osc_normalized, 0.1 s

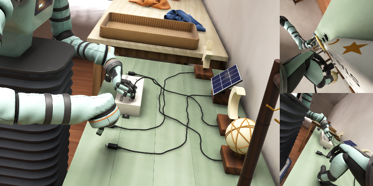R 348 -238 55, -15 33 -93, 36 90 26, 16, tips 14 19 90, 14 59 91, 5 37 62. L 419 -21 71, 91 -20 -36, 22 98 1, 4, tips 15 -27 90, 16 -49 92, 6 -38 53. Camera 440 -1141 605, -1 90 -43, 99 6 12

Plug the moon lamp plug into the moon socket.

[0.000, 0.000, 0.000, 0.000, 0.000, 0.000, 0.60, 0.000, 0.000, 0.000, 0.000, 0.000, 0.000, 0.000, 0.000, 0.000, 0.000, 0.000, 0.000, 0.000, 0.000, 0.000, 1.00, 0.006, -0.029, -0.020, 0.008, 0.025, -0.022, 0.000, 0.000, 0.000]
